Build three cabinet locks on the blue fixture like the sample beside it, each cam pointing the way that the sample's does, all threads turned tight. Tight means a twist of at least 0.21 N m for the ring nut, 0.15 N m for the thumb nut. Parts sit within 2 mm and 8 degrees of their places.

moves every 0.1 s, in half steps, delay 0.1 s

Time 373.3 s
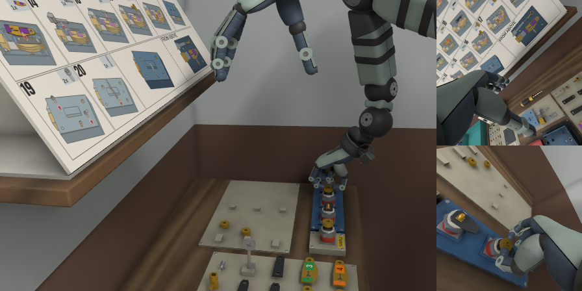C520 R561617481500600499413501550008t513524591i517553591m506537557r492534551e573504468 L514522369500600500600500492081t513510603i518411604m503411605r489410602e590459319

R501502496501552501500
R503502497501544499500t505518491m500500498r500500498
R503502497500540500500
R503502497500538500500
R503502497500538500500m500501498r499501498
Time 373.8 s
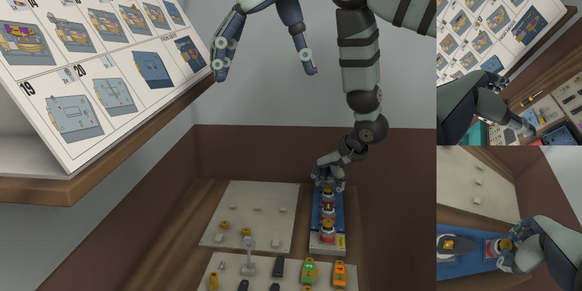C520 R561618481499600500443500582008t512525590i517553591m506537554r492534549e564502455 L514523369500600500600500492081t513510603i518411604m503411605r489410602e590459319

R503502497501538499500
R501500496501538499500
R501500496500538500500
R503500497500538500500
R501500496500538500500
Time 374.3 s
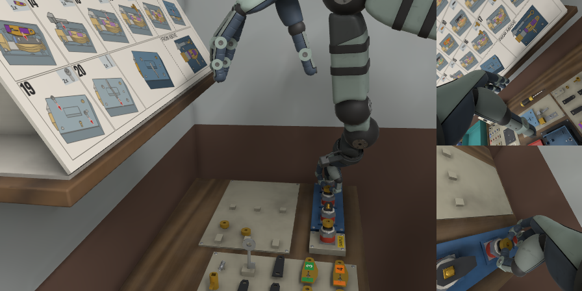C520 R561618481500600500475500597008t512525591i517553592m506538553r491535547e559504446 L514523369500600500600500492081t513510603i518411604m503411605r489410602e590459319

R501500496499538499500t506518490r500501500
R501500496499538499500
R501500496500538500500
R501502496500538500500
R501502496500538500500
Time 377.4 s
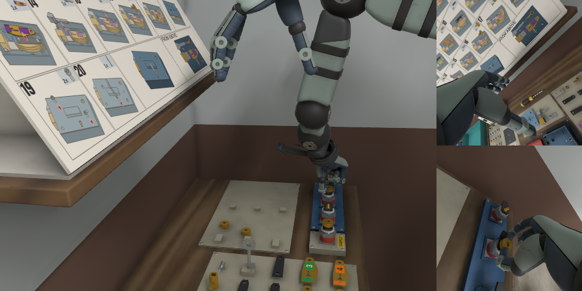C520 R561618480500600500568500573008t514525591i516553592m506538553r491536547e559505447 L514523369500600500600500492081t513510603i518411604m503411605r489410602e590459319

Rt507516492i501485492
Rt503507497i500493497
Rt499500500i499500500
R500502500500502500500t498499500i497501500
Rt499498500i499501500
Ri500501500
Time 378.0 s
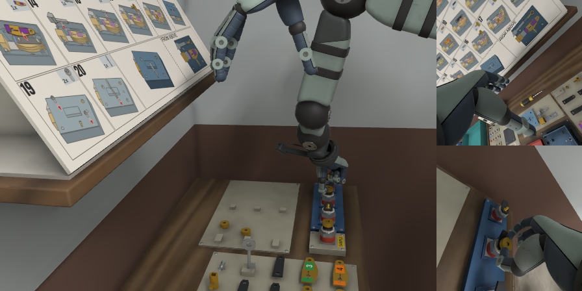C520 R561618480500600500568500573009t513524591i517554592m506538553r491536547e559505447 L514523369500600500600500492081t513510603i518411604m503411605r489410602e590459319

R503498497t500497500i500502500
Rt500494500i499506499m500499502r500499502
Rt500495500i498506499m500500505r500499504
Rt501498500i498504500m500500505r500499504
R501496499t501500500m500500505r500499505
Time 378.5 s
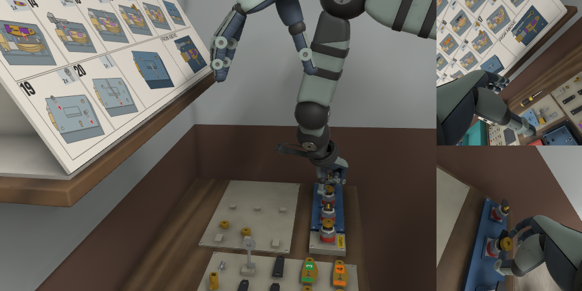C520 R561618480500600500569500573016t513520591i516558592m506537554r491536548e559505447 L514523369500600500600500492081t513510603i518411604m503411605r489410602e590459319

R500484497i499500500m500500505r500499504
R496468496500496500500m500499504r500499504
R470464484500470500500
R439472470500438500500
R420484458500420500500
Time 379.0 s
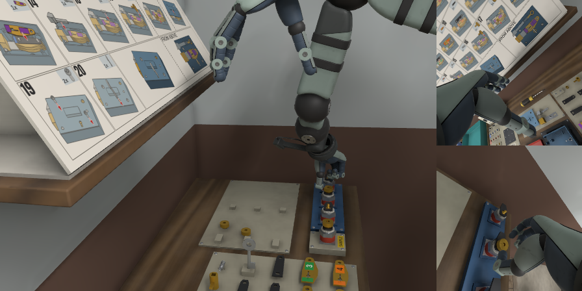C520 R560614480500600500566500575018t514519591i514560592m506537561r491534555e560501444 L514523369500600500600500492081t513510603i518411604m503411605r489410602e590459319

R414492456500416500500
R414500456500418500500
R413506457500418503500
R414514458500416503500
R417518458500416500500
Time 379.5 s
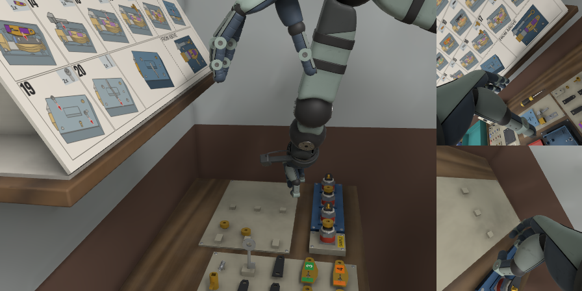C520 R535612467500600500489500599017t514519591i514560592m506536562r491534555e556499429 L514523369500600500600500492081t513510603i518411604m503411605r489410602e590459319

R418526460500418500500
R420534461499416501500
R434538467499416501500
R449538477501420501500
R473526487501446501500
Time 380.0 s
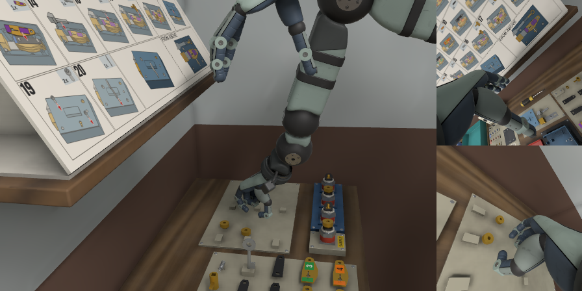C520 R513620456500600500421500562017t514519591i514560592m506536562r491534555e553506429 L514523369500600500600500492081t513510603i518411604m503411605r489410602e590459319

R493508496499478501500
hold
hold
hold
hold
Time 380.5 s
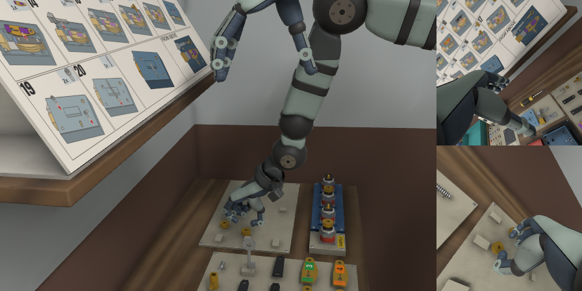C520 R509623455500600500409500541017t514519591i514560592m506536562r491534555e553510431 L514523369500600500600500492081t513510603i518411604m503411605r489410602e590459319

R503500500
hold
hold
hold
R506512497
R504524496
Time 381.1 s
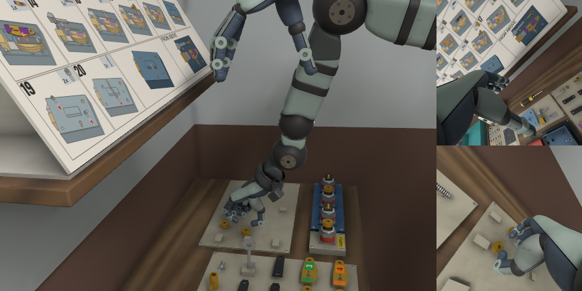C520 R509623455500600500409500541017t514519591i514560592m506536562r491534555e553510432 L514523369500600500600500492081t513510603i518411604m503411605r489410602e590459319

R503522497
R501514499t500502500i500498500
Rt501505500i501495500
hold
Ri500495500
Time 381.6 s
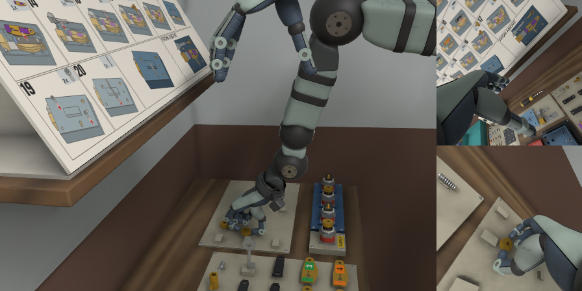C520 R510628455500600500409500541016t514519591i514560592m506536562r491534555e552514432 L514523369500600500600500492081t513510603i518411604m503411605r489410602e590459319

Rt500502500i500495500
hold
Rt499498499i500499499
Rt500501498i501498498m500500499r500500499
Rt500504498i501496498m500500497r500500497
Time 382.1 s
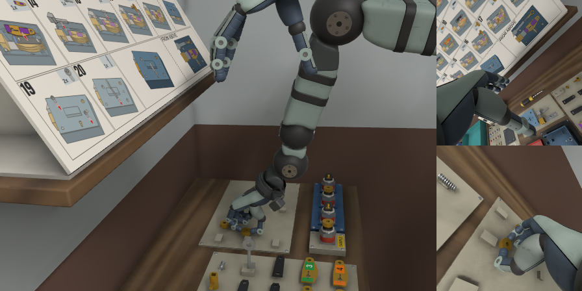C520 R510628455500600500409500541010t514523591i515554592m506536562r491534555e552514432 L514523369500600500600500492081t513510603i518411604m503411605r489410602e590459319

Rt501506498i501495498
Rt501506498i501494498m500500497
R503486497m500500497r500500498
R507474499500494500500i501493498r500500498
R531462503501476499500t500505499m500500497r500500498
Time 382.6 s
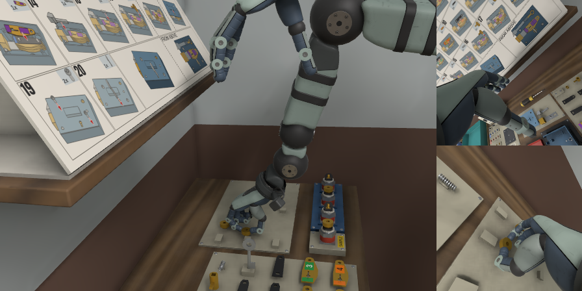C520 R510627455500600500409500541008t515524590i515553591m506536558r491534552e552513432 L514523369500600500600500492081t513510603i518411604m503411605r489410602e590459319

R559456506501458499500i501493497r500500498
R582458509500450500500
R598466511499446501500m500500498r500501498
R605474512499446501500
R606480513499446499500
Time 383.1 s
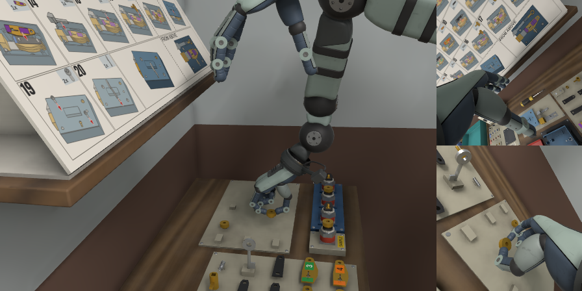C520 R527617457500600501400500505008t515524590i515553592m506536555r491534549e557504441 L514523369500600500600500492081t513510603i518411604m503411605r489410602e590459319

R606484511499446499500m500501499r500501498
R602486509499448501500
R579496506499452501500
R552504505500458500500
R527504502501474499500
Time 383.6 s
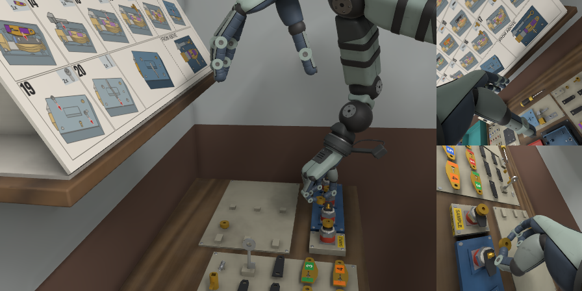C520 R552613460499600500409499458009t515524590i515553592m506537553r491536547e566506460 L514522369500600500600500492081t513510603i518411604m503411605r489410602e590459319

hold
hold
hold
R503498500
R503498503500500497500
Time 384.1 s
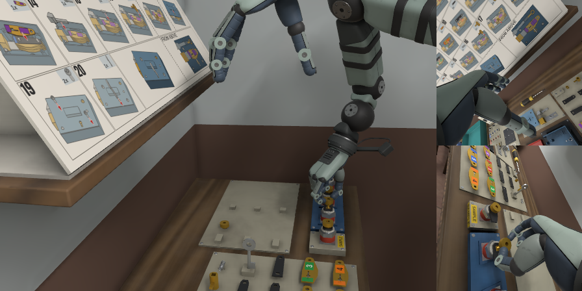C520 R556614461500600500414500448009t515524590i515553592m506537553r491536547e566508461 L514523369500600500600500492081t513510603i518411604m503411605r489410602e590459319

R501500501
R500504500500500497500
R501508499
R501508499
R501508499
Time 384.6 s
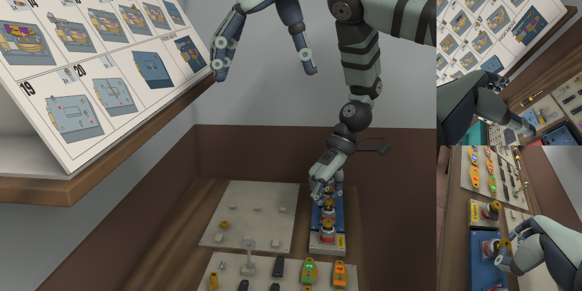C520 R556615461502600500414502448009t515524590i515553592m506537553r491536547e566508461 L514523369500600500600500492081t513510603i518411604m503411605r489410602e590459319

R501506499
R501498499
hold
hold
hold
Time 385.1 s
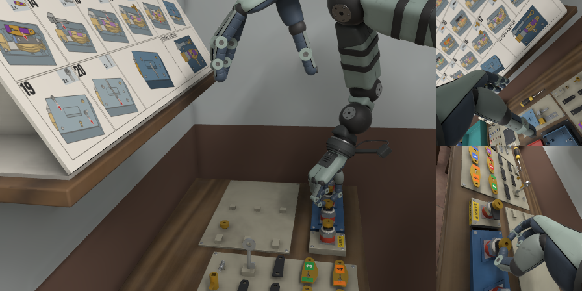C520 R556616461502600500414502448009t515524590i515553592m506537553r491536547e566509461 L514523369500600500600500492081t513510603i518411604m503411605r489410602e590459319

hold
hold
R503498497500508500500r500501500
R504500499500542500500t500503499i500497499
R504500499500580500500t500501500i500499500r500499500
R506500500501596499500r500499500
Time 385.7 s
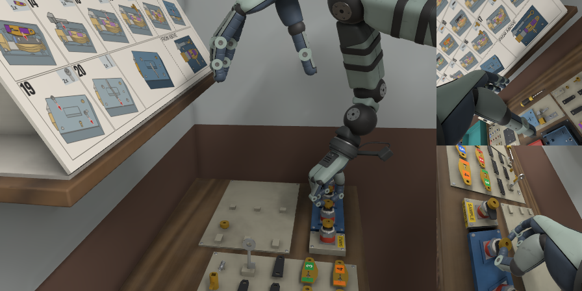C520 R556616462502600499405502468009t515524590i515553592m506537553r491536547e566508461 L514523369500600500600500492081t513510603i518411604m503411605r489410602e590459319

R504500499503596500500i500499500
R503500497501580501500e480484460
R503500497500560500500t500501500e490476470
R504500499500552500500e492474469
R504500499500552500500t501501500e483480455
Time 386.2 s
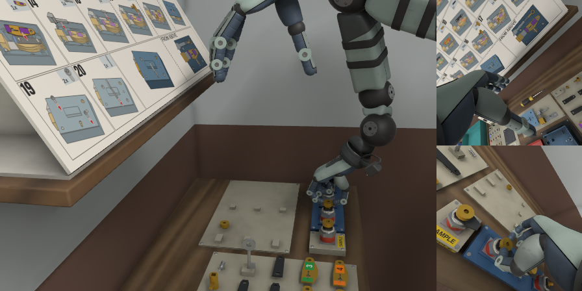C520 R556617462502600498409502541010t514524591i515554592m506537553r491535547e564503455 L514522369500600500600500492081t513510603i518411604m503411605r489410602e590459319

R503498497500550500500i501498499e479490448
R503498497500550500500i501497499e478500452
R503498497501552499500e479510462
R501498499501554499500t502502499e483514474
R501498499501568499500e482514467
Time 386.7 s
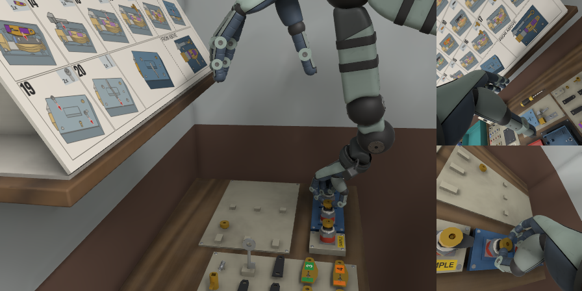C520 R557617461501600497438503578010t515523591i515554592m506537553r491535547e560501444 L514523369500600500600500492081t513510603i518411604m503411605r489410602e590459319

R503498497501584499500i501496499
R503498497503594500500t501503499i500496499
R503500497503600500500
R503500494500602500500
R503500494499604499500t501503498e508508537
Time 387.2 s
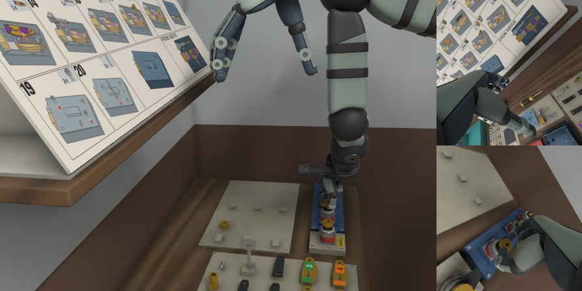C520 R557617461498600499514501599010t515523591i515553592m506537553r491535547e556503437 L514523369500600500600500492081t513510603i518411604m503411605r489410602e590459319

R501500496499604499500t501504498i501496498
R501500496499604499500
R501500496499604499500
R501500496500602500500
R500498497500600500500
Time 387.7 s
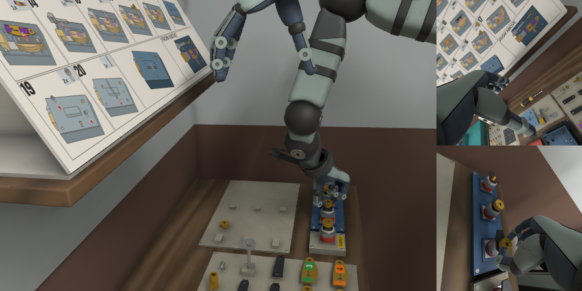C520 R557617460498600500590502544009t516524590i515553592m506537553r491535547e559507448 L514523369500600500600500492081t513510603i518411604m503411605r489410602e590459319

R500498497500600500500i500495497
R499500499500600500500t500504499
R499500499500598500500t500502499i501496497
R501498499500568500500t499498500i500500498
R501498499500530500500t499495501i500504498m500499503r500499503
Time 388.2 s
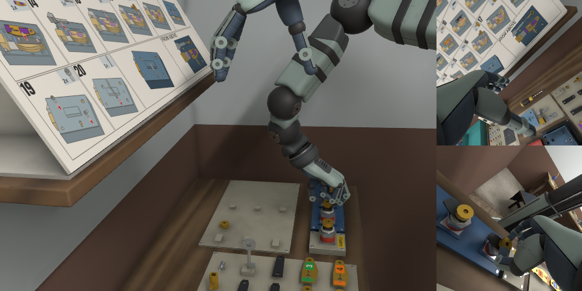C520 R556617460499600502590502456009t516524590i515553592m506537553r491535547e569514467 L514523369500600500600500492081t513510603i518411604m503411605r489410602e590459319

Rt498494501i499505498m500499506r500499504
R501498496501500501500t498495500i499505499m500499506r500499506
Rt499499500i499503501m500500505
Rm500500504r500500504
R503498500500498500500i500501502
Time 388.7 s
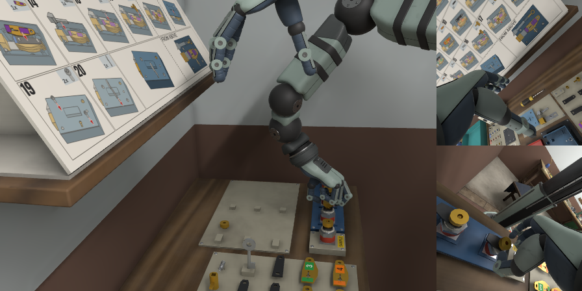C520 R556617460499600502587502450018t513518591i514559590m506536560r491534553e572515470 L514523369500600500600500492081t513510603i518411604m503411605r489410602e590459319

R503498500500464500500r500500502
R503498497500420500500
R503498494501398499500
R503498497503394497500
R504498499501394499500
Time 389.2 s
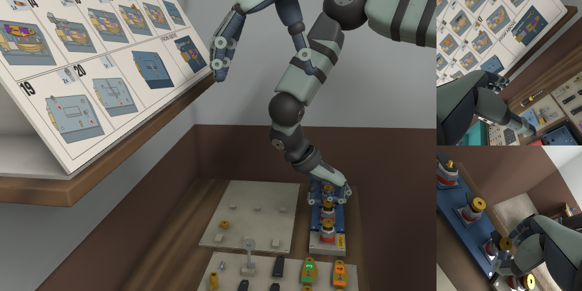C520 R556617460498600502600501507017t514519591i514560592m506536562r491534555e563511459 L514523369500600500600500492081t513510603i518411604m503411605r489410602e590459319

R504498501500394497500
R504498501501394499500
R503498500501392499500
R503498500500394500500
R500498500500394500500e495494475
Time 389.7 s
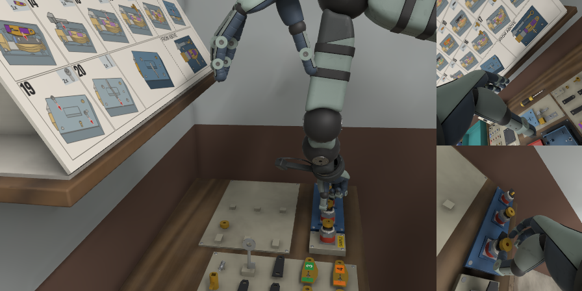C520 R557617461499600501547499588017t514519591i514560592m506536562r491534555e556505440 L514523369500600500600500492081t513510603i518411604m503411605r489410602e590459319

R500500500500394500500
R501500501500396500500
R500500500500408500500
R500500500500424500500
R500500500500434500500e519492548
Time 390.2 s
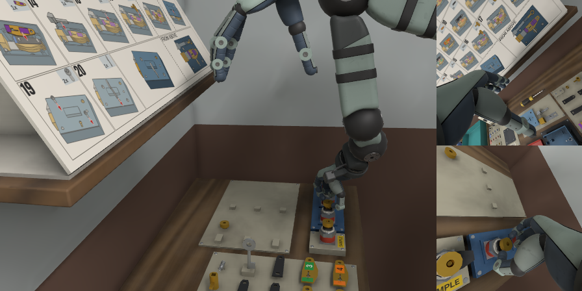C520 R557617461500600501457500590017t514519591i514560592m506536562r491534555e556505438 L514523369500600500600500492081t513510603i518411604m503411605r489410602e590459319

R500498500500440500500
R500496500500450500500
R501498499500456500500e552484584
R500500497500458500500
R500498497500458500500
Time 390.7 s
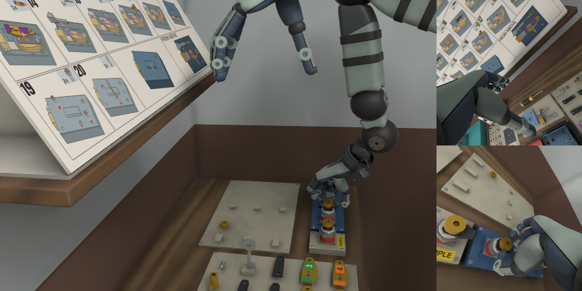C520 R557617462500600500420500560017t514519591i514560592m506536562r491534555e565501456 L514522369500600500600500492081t513510603i518411604m503411605r489410602e590459319

R500498497500454500500
R497498497499446501500
R497496497499438501500
R499496496499434501500
R499498496500420500500
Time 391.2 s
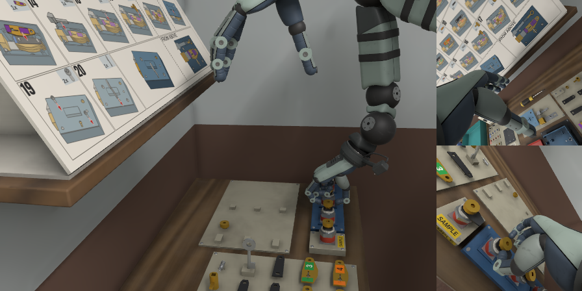C520 R556617462500600500401500515017t514519591i514560592m506536562r491534555e580503473 L514523369500600500600500492081t513510603i518411604m503411605r489410602e590459319

R499498496500404500500t501502500i500498500
R499498496499396501500t500502499i500498499
R500498497499398501500t501507498i501494498m500500499r500500499
R503498497500434500500t500502500i500498500m500500501r501500500
R504498496500476500500t500503500i500496501
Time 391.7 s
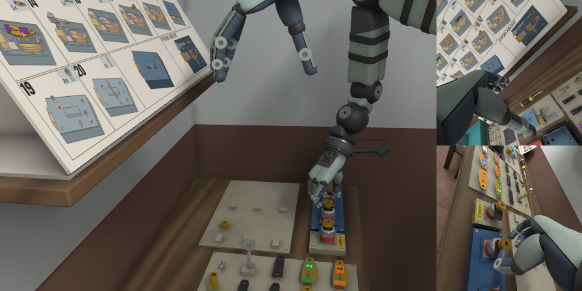C520 R556616462500600500425500433012t514522590i515556590m506536562r491534555e579504473 L514523369500600500600500492081t513510603i518411604m503411605r489410602e590459319

R503498494500496500500t500499500i500499500m500500501
Rt500506497i501493497m500500498r500500499
Rt501513494i502488493m500500497r500500497
R501500499500506500500t501511495i502490495
R501500499500540500500t502512496i502489496m500500497
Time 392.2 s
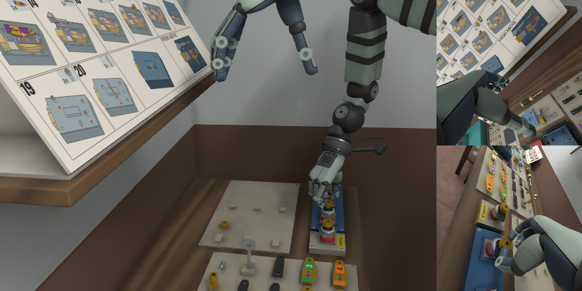C520 R556616461500600500428500430009t514524589i515554590m506536560r492534553e578504473 L514522369500600500600500492081t513510603i518411604m503411605r489410602e590459319

R501500499500582500500t502514495i502488495m500500497r500500498
R504500499500604500500t503515494i502487494r500500498
R504502499500606500500m500500497r500500498
R503502497500592500500t504513494i502488494r500500498
R503502497501578499500t504512495i502490495m500500497r500500498e485500487
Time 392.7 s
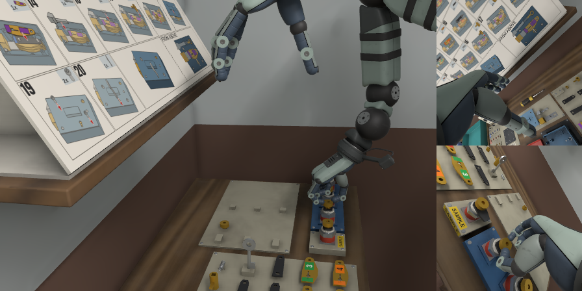C520 R556617462500600500400500501008t512524590i515553591m506536556r492534550e582503475 L514522369500600500600500492081t513510603i518411604m503411605r489410602e590459319

R503504497501570499500t504510496i502491496r500500498e487498487
R503502497500560500500t504509496i502492496m500501498r500501498e473496476
R503502497501550501500i501492497
R503502497501544501500
R501502496500542500500m500501499r499501499
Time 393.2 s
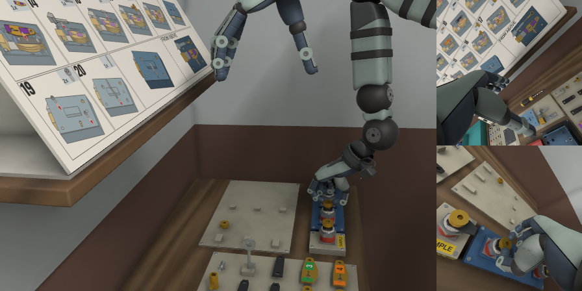C520 R557617462500600500417500555008t513525590i515553591m506537553r492535547e575501468 L514522369500600500600500492081t513510603i518411604m503411605r489410602e590459319

R500502497500542500500
R500502497500548500500
R500502497500558500500e459526447
R500500497501564501500e475526472
R501500499501574501500
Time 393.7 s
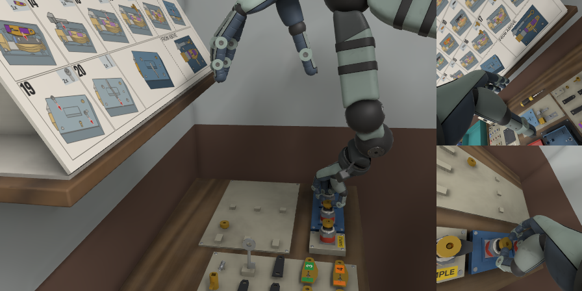C520 R557617461500600499450501587009t513525590i515553591m506538553r491536547e561505451 L514523369500600500600500492081t513510603i518411604m503411605r489410602e590459319

R501502499501590499500
R500502497501604499500
R500502497500608500500t503508497e499514504
R500502497500608500500
R501502499500610500500
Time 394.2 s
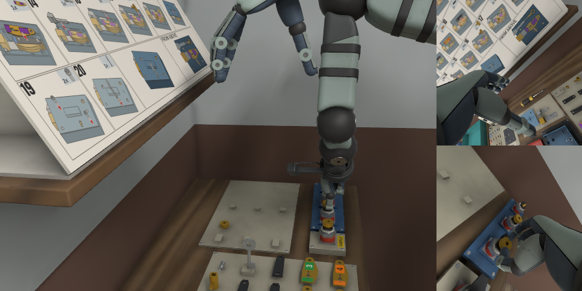C520 R557617461500600500535500594009t514525590i515553591m506538553r491536547e558507447 L514523369500600500600500492081t513510603i518411604m503411605r489410602e590459319

R501502499500610500500i501492497
R500502497500610500500
R500502497500610500500
R501502499500608500500
R501502499500608500500
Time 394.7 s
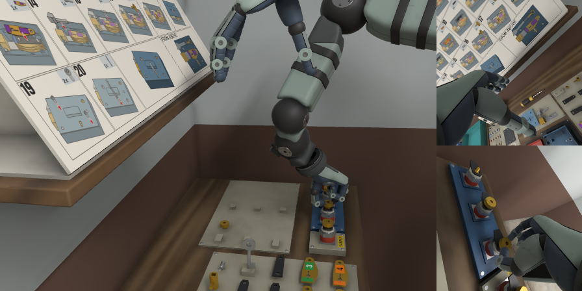C520 R557617460499600500598501519009t514525590i515553591m506538553r491536547e562513457 L514523369500600500600500492081t513510603i518411604m503411605r489410602e590459319

R501502501500610500500
R501500501499594499500t501505498i501496498
R503500500499554499500t500501500i500499500
R504500499500504500500t500499500i500501500
R506500497500448500500
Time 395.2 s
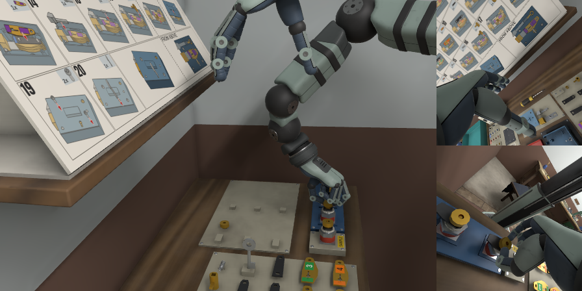C520 R556617460500600499586500449009t514524590i515554591m506538553r491536547e573519473 L514522369500600500600500492081t513510603i518411604m503411605r489410602e590459319

R503500497501408499500t500498500i500501500
R503498497503392500500i500501500e447478429
R504498499501392501500t499495501i499504500
R504498501500392500500t500497500
R504498501500394500500m500500501r500500501
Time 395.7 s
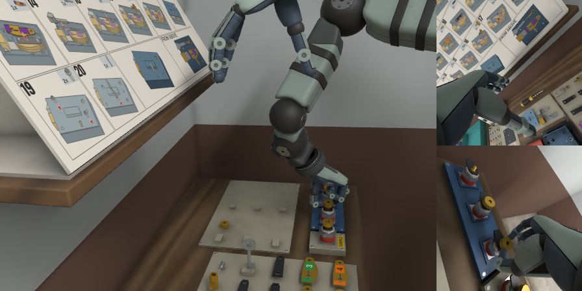C520 R557617460500600500594500534015t514521590i514557591m506538553r491536547e562514458 L514523369500600500600500492081t513510603i518411604m503411605r489410602e590459319

R503498500500394500500m500499504r500499504
R501498499500394500500m500498506r500498506
R500498500500392500500m500499506r501498506
R500498500499392501500m500500505r500499505
R500498500499394501500t500499500m500500504r500500503e503496500
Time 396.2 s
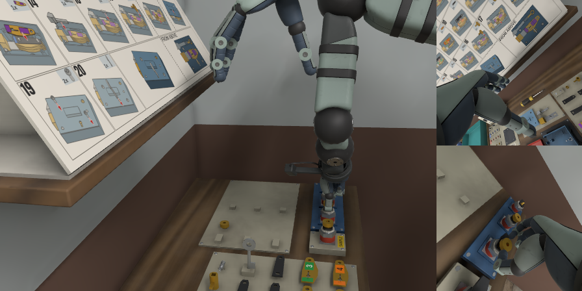C520 R557617461501600500521500598016t514520590i514559591m506536559r492534553e558507446 L514523369500600500600500492081t513510603i518411604m503411605r489410602e590459319

R500498500500400503500
R500498500500414503500
R500500500501424501500e521490538
R499500499500432500500e525480531
R500498497500446500500e529474533
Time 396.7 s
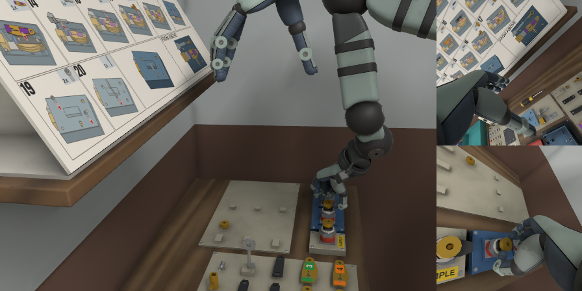C520 R557618462501600500441500581017t514519590i514559591m506536562r491534555e561506451 L514523369500600500600500492081t513510603i518411604m503411605r489410602e590459319

R500498497500454500500e541480550
R501498499500456500500
R500498500499458501500
R500498497499456501500
R499498496500448500500
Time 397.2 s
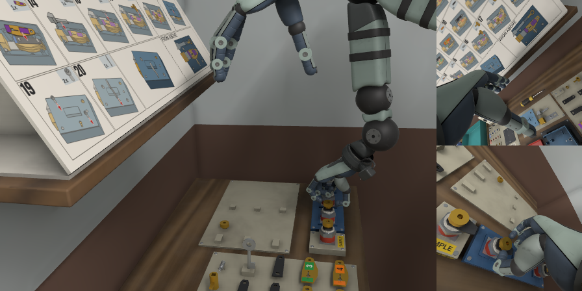C520 R557617462500600500413501549017t514519590i514559591m506536562r491534555e574501467 L514523369500600500600500492081t513510603i518411604m503411605r489410602e590459319

R496498496500440500500
R496498496500436503500
R497498497500426503500
R500498497500408500500
R500498497500396500500t500503500i500496500
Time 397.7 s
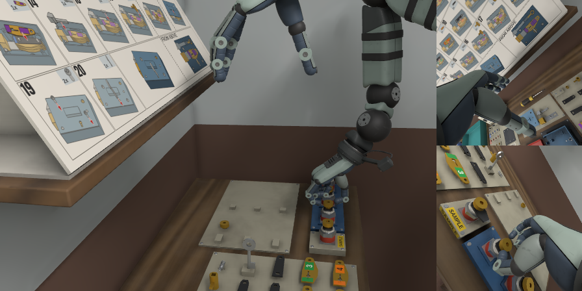C520 R556617462500600500401500489017t514519590i514559591m506536562r491534555e585503477 L514523369500600500600500492081t513510603i518411604m503411605r489410602e590459319

R501498496500392500500t501505500i501495500
R501498496500420500500
R501498496499464499500i500497500
Rt500502500
Rt499501500i500497499
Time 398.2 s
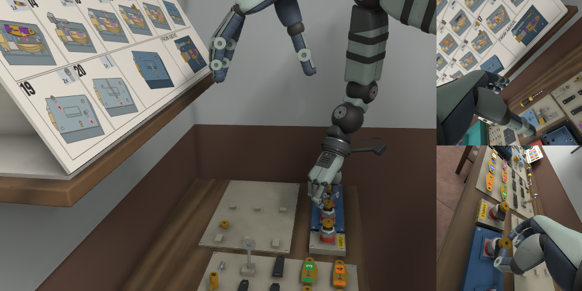C520 R556617462500600500429500430010t515523590i515555591m506536562r491534555e581504474 L514523369500600500600500492081t513510603i518411604m503411605r489410602e590459319

Rt500507497i502491496m500500498r500500498
Rt501514494i503485492m500500497
Rr500500498
R501498496t502514494m500500497r500500498
Rt502512495i502487494m500500497r500500498
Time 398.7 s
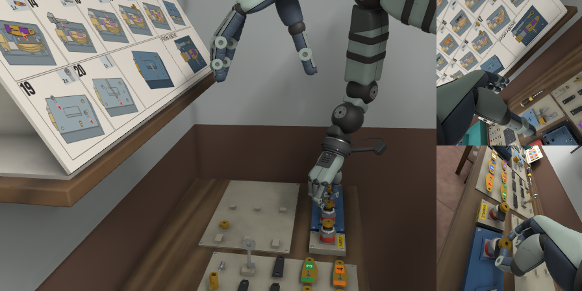C520 R556617461500600500428500430008t514524590i515553591m506536559r491534553e581504474 L514523369500600500600500492081t513510603i518411604m503411605r489410602e590459319

Rt502510496i502489495r500500498
Rt502508497i502491496m500500497r500500498
Rt501507497i501493496r500500498
R503500497500510500500t501504498i501495498m500500497r500501498
R503500497501548501500t500503499i500496499m500501498r500501498
R504500499501588501500t501502499i501497499m500501500
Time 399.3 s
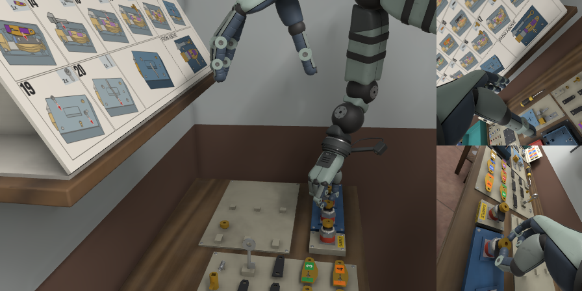C520 R556617461501600500427500432008t514524590i515552592m506536555r491534550e581504474 L514523369500600500600500492081t513510603i518411604m503411605r489410602e590459319

R506502497500604500500t501501499r500501500
R504502499500604500500i500498499m500500503r500500501
R503500497501588501500t501500500r500500502
R503500497501572501500t501502500i500496499e482500490
R503500497500564500500t501503499i501495498e470496476
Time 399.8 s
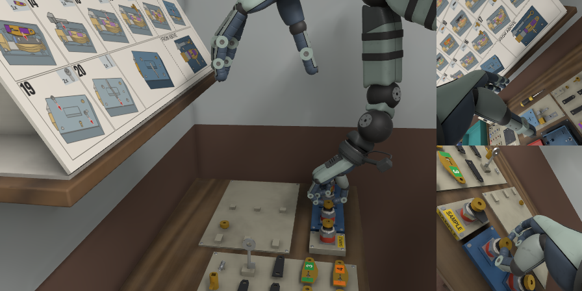C520 R556617462500600500400500504009t514524590i515553592m506537555r491535549e584503476 L514522369500600500600500492081t513510603i518411604m503411605r489410602e590459319

R503500497500556500500t501504499i501494498m500500498r500500499
R504500496500548500500r500501498
R504500496500544500500i501495498
R503500497500542500500m500501498r500501498
R503500497501542499500
